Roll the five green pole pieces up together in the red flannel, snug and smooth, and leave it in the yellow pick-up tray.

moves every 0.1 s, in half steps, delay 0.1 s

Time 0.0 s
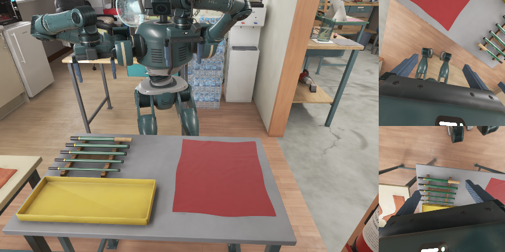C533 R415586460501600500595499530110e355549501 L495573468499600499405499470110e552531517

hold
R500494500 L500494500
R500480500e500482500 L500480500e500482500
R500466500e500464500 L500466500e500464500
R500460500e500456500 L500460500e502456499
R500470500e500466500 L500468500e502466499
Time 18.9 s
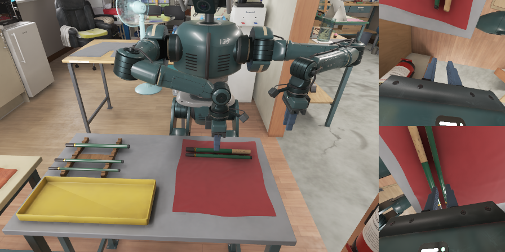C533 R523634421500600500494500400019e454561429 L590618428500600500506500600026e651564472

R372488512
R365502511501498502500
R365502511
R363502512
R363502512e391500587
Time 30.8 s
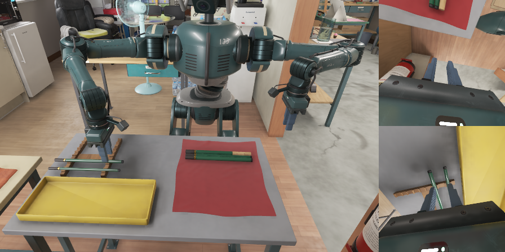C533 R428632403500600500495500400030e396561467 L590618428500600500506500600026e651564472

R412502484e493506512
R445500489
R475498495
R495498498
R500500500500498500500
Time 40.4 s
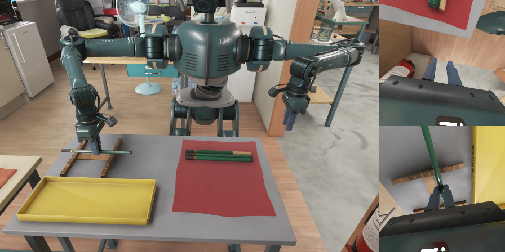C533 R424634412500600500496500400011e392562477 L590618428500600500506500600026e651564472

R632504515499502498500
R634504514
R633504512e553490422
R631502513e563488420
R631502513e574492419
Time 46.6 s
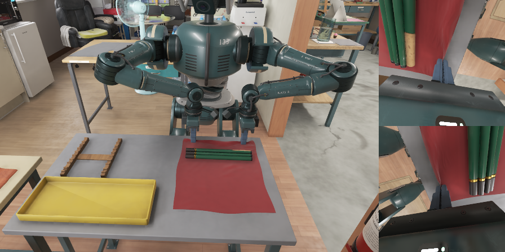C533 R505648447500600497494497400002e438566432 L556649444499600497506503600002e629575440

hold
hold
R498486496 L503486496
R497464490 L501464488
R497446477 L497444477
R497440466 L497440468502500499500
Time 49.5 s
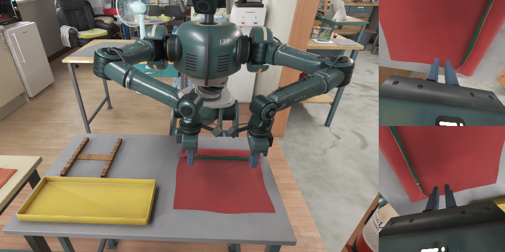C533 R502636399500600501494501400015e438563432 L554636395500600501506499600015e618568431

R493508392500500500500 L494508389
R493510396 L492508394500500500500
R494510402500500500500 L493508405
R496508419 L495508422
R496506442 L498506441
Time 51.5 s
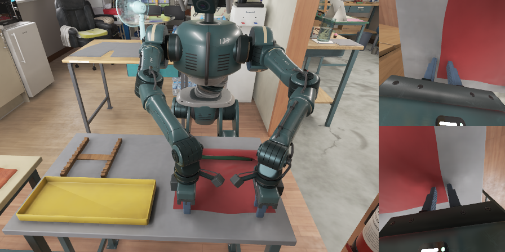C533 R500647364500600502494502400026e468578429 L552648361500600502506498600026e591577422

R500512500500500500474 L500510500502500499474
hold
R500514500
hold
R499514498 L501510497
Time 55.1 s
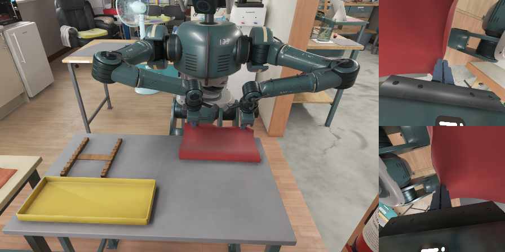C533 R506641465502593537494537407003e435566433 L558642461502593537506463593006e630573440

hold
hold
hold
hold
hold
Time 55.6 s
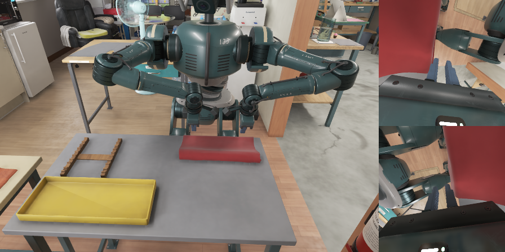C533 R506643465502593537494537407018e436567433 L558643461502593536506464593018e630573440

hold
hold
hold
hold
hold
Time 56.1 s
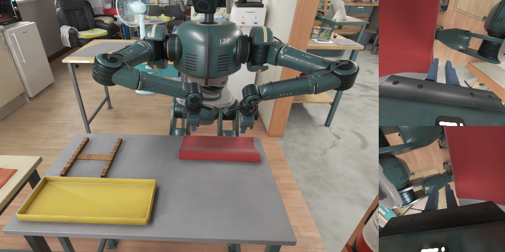C533 R506643465502593537494537407018e436567433 L558643461502593536506464593018e630573440

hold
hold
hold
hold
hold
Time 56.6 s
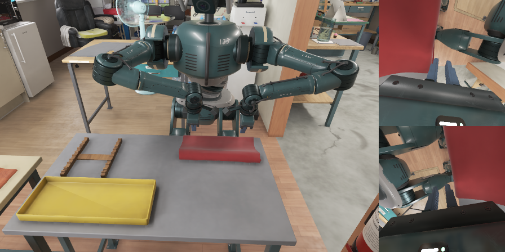C533 R506643465502593537494537407018e436567433 L558643461502593536506464593018e630573440

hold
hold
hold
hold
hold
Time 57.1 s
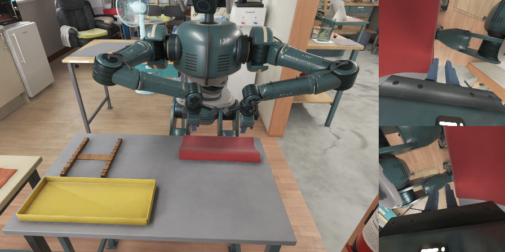C533 R506643465502593537494537407018e436567433 L558643461502593536506464593018e630573440

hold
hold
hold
R501486493502508499500 L497486495503490501500
R500472487504520496500 L497472486504480503500
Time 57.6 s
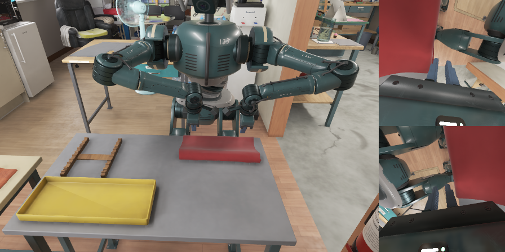C533 R506643465502593537494537407018e436567433 L558643461502593537506463593018e630573440

R497462475507538492500 L499462476508462507500
R492458466510552488500 L502458468512448510500
R481464456512558488500 L512466456512442512500
R471476450512560488516 L520476450512440512516
R465488448512560488500 L527488446514440511500
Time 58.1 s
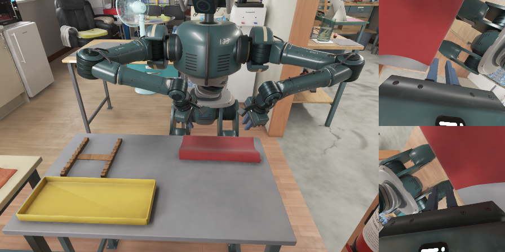C533 R503633456526589538462546420018e420565441 L559634452478589540472455585019e640570451

R461496448512560488500 L532496446514442511500
R459500449512560488500 L533500446512442512500
R458502447512560488500e443510570 L532502444512440512500
R460504446512558488500e452506566 L532504444512440512500
R461508443512558488500 L531508440513440509500
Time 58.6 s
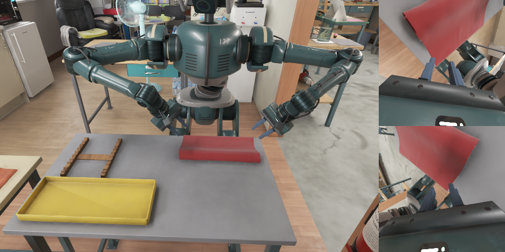C533 R493632442555580524433559456034e400568460 L568632437449580531439441552034e650571469

R465516444512558488500 L526514440513440509500
R473520444512558488500 L521520443512442512500
R481522453509552491500 L515522453510448511500
R488520466507542492500 L507520465508458507500
R493512481504524496500 L502512481504476504500
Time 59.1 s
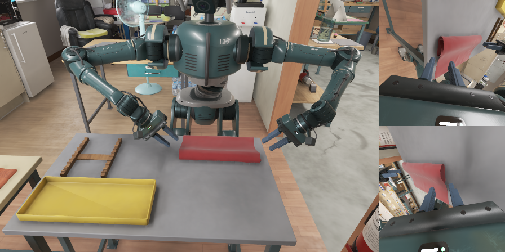C533 R486636429569572500428569499034e393572472 L573637423431572508429430510034e652572477

L501504493
hold
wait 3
L498500501
hold
hold
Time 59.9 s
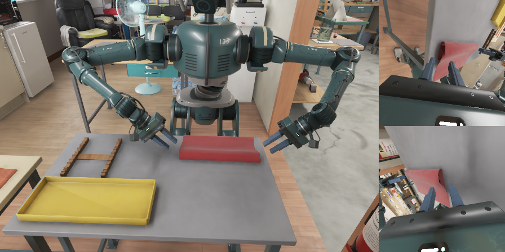C533 R485637427570571496429570505034e393572474 L574638422429571504430429505034e653572477

hold
R518504500 L486504503
R531510500 L470512503
R536520500 L465520502e493500472
R531524500 L470524502
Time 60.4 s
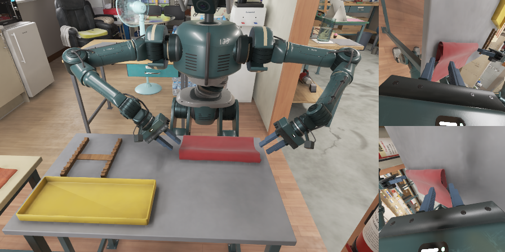C533 R489639427570571496429570504034e394573471 L569639422429570504430429505034e652573476

R530520498 L471520501
R528514497e515500472 L473514504
R523506497e514498478 L477506503
R518500500500500500466e510496484 L485500501500500500466
R511498499e505496491 L491498500
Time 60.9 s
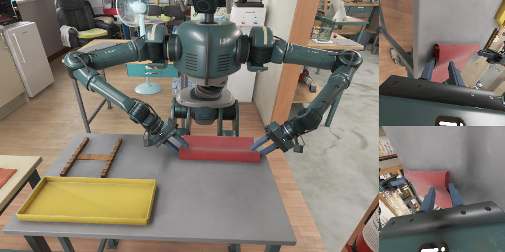C533 R497643427570571496429570505033e398574463 L563643422429570504430429504033e650573470

R504498500e501498497
Re498498501 L499498498
hold
L500500500
hold
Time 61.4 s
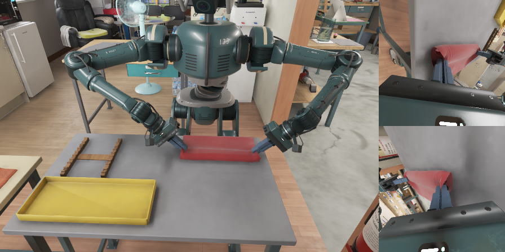C533 R498642427570571496429571504002e399574462 L562643422429570505430429505002e650574469

hold
R497476490 L500474491
R498446479 L499446480
R499418467 L498418470
R499402462 L497404462
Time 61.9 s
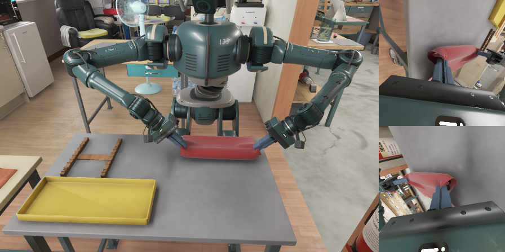C533 R497635424570571496429570505002e399572462 L562635420429571505430429504002e650573469

R498396454 L496398455
R497400448 L495400449500500500500
R497412435e518466478 L495410436e480472461
R497424421 L494424420
R496438406499502498500 L494440407
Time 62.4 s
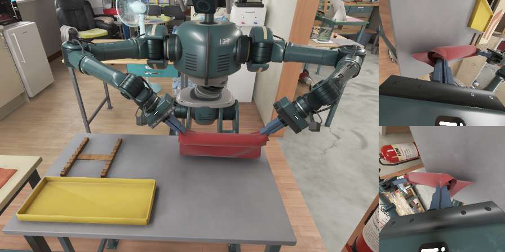C533 R496609410570571496429570504002e400563460 L561609406429571505430429505002e647567464

R495452400 L494452398
R495462395 L494460394
R494470398 L493468396e440484429
R495496418 L495496418
R495528449 L498526450
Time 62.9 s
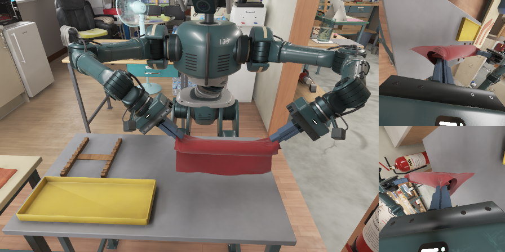C533 R495598384571571496430571504002e412560448 L559598380429570505430429505002e635563445

R498560501 L502562504499498498500
R502576546 L503578547
R504584572 L505584573
R504586576e465522533 L506586575e541524547
R504586576 L506586575e536518545
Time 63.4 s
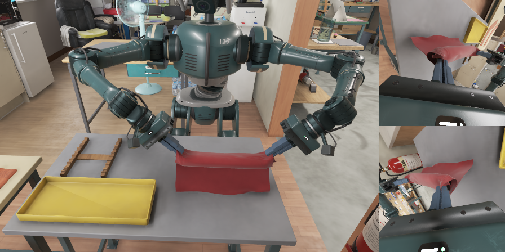C533 R495616390571571495430571505002e410567449 L559616386430571504429429504002e636568447

R503582579 L505582578
R504572585 L506572584
R504562589 L506562589
R506546589 L506546589
R504534581 L505534582
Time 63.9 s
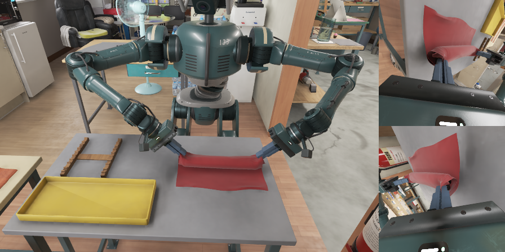C533 R497635412571571495430571505002e403572457 L561636408430571504429430504002e645573459

R503526561 L504526563
R503524541 L503524541
R502516521 L501516520
hold
hold
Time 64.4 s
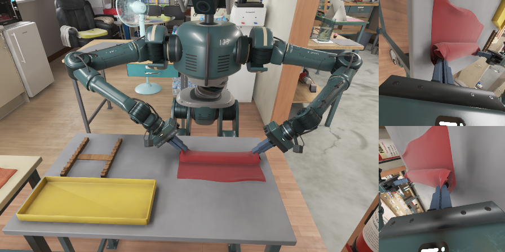C533 R498641424571571495430571505002e400574461 L561641420430571504429429504002e649575468

hold
hold
hold
L502500499
hold
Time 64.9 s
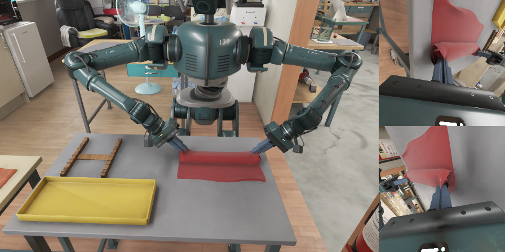C533 R497641424571571495430571505002e400574461 L561641420430571504429430504002e649575468

hold
hold
R500500500500498500524 L500502500500500500524
hold
hold
hold
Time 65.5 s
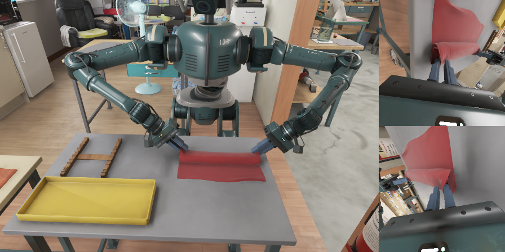C533 R497641424571571496430571504016e400574461 L561642420430571504429430504017e649575468

hold
hold
R497498499 L502496499
R491492500 L508490498
R482482500 L517482498500502500500
R476470501499498503500e486480521 L524472499500504500500
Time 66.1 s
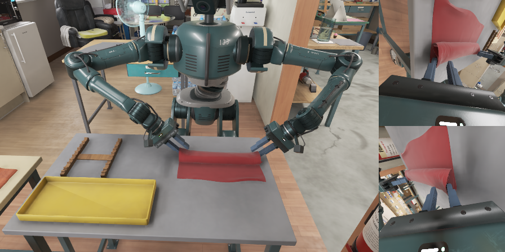C533 R497641424571571496430571504026e399574462 L562641420430571504429430504026e649574468

R479466493493484508500e497476504 L522468491493516495500
R486470480486462516500 L512470479482538487500
R496480469482446522500 L499478467477554480500e474486439
R505488460478440524500 L489486461476560478500e462486423
R512494456477440525500 L486494458476560478500e453488418
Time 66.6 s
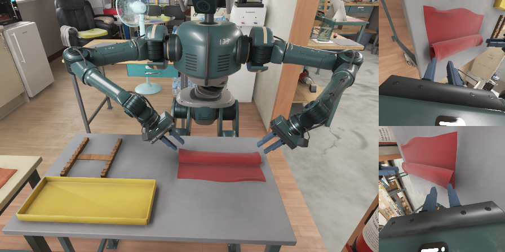C533 R492633420563578505424562481026e401569460 L566634416438578513428437529026e648572464

R514498455477442525500 L483500457476558478500
R514500455478442524500 L482500455475558477500
R514504455478442524500 L481504456475558477500
R516508456477442525500 L479508457474558479500
R520514459477442525500 L476514461474558479500
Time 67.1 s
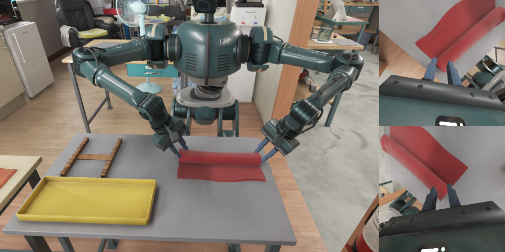C533 R495633409537591516437537431026e417565443 L561633404466592520446463576026e634569444

R521520461477442525500 L475520463476558478500e439486450
R522522463478442524500 L474522466476558478500
R518520469478444524500 L479520470476556478500
R515516477479448521500 L485516478478552482500
R508510485486462516500 L490510485485536487500
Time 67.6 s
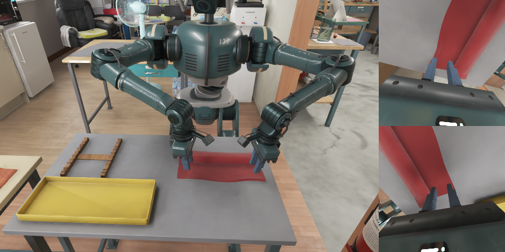C533 R501637399508599508477510403026e436563433 L555638395493599509490490599026e619566432

L496504493492516493500
R499502498
L500500500500500500500
hold
hold
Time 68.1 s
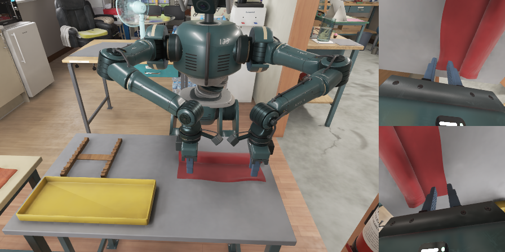C533 R502639396500600503494503400026e441562431 L554639393501600502506498600026e616566430

R501518497 L500518500
R501536493 L499536498
R501544493 L499544498
R500538496 L499538498
R500528500e504510498 L501528502
